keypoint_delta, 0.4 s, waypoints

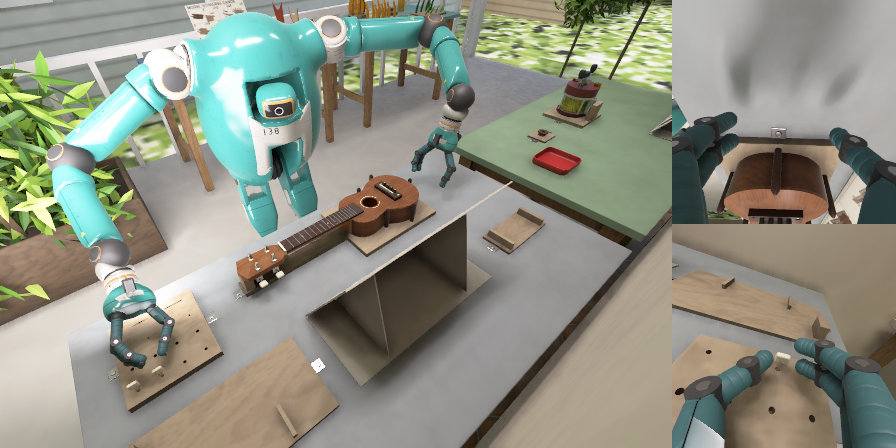R -369 587 284, 55 34 -76, -69 -34 -64, 20, tips 0 -19 145, 12 18 147, -12 19 146. L 275 589 851, -24 96 -16, 58 1 -81, 89, tips 0 54 145, 12 -53 147, -12 -53 147. Base. Camera 646, -2 68 73, 100 3 0

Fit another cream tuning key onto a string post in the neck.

R512519485497494495503497501t500500500i500500500m500500500 L500500500497500504503500496t500500500i500500500m500500500 B500500500
